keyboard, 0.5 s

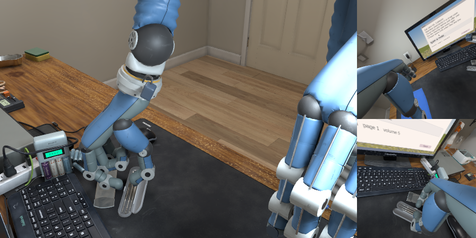R -114 506 573, 28 95 -12, -95 29 9, 3, tips 30 55 176, 32 98 179, 10 70 118, -18 65 105. L 183 291 326, 0 100 0, 71 0 70, 154, tips 26 17 196, 37 -167 199, 7 -168 200, -22 -169 194. Camera 525, 0 51 86, 100 1 0

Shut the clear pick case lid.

R> d8 r38 s11 i4 q1 j16 z30 thumb -1 -18 11 index -6 24 19 L> d1
